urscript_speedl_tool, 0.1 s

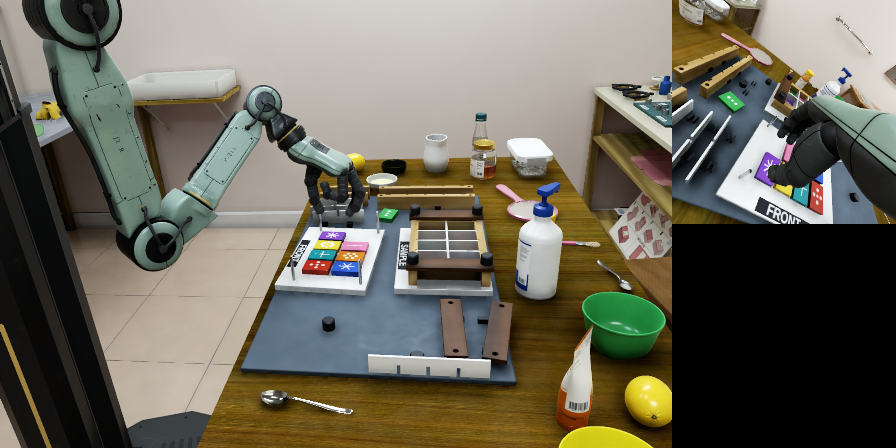R -34 477 1097, 3 100 0, 97 -3 -23, 50, tips 20 21 149, 31 90 150, 8 90 150, -13 49 80. Base. Camera 577, -3 43 90, 100 7 0

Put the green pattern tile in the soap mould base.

speedl(in_tool([0.184, 0.109, 0.029, 0.02, -0.11, 0.23]), a=5)
rq_move(157)
set_thumb([0.000, 0.010, 0.000])
set_index([0.004, -0.010, 0.000])
set_middle([0.000, -0.010, 0.000])
set_ring([0.000, 0.000, 0.000])
set_base([0.000, 0.000, 0.00])
